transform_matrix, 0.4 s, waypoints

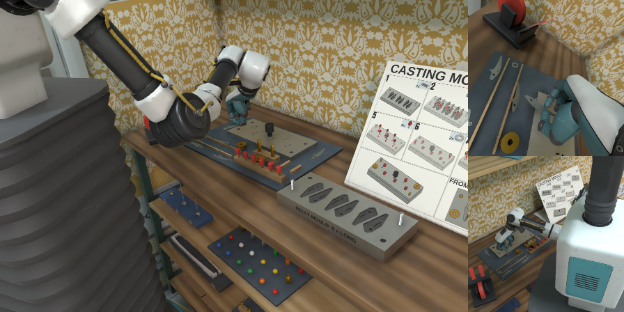R 457 -295 53, -2 0 -100, 67 74 -2, 0, tips 17 35 106, 18 56 109, 7 44 67, -10 41 60, -22 40 54. Base. Camera -503 -700 522, 80 36 -48, 35 -93 -10
matrix: -0.744 0.668 -0.023 0.457 0.668 0.744 0.001 -0.295 0.018 -0.015 -1.000 0.053; gripper: 0.000; thumb: 0.017 0.035 0.106; index: 0.018 0.056 0.109; middle: 0.007 0.044 0.067; ring: -0.010 0.041 0.060; little: -0.022 0.040 0.054
base: 0.000 0.000 0.000

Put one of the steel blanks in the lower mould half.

matrix: -0.389 0.921 -0.002 0.428 0.921 0.389 -0.013 -0.355 -0.012 -0.007 -1.000 0.067; thumb: 0.018 0.038 0.105; index: 0.019 0.052 0.107; middle: 0.006 0.044 0.067; ring: -0.010 0.042 0.059; little: -0.021 0.041 0.054
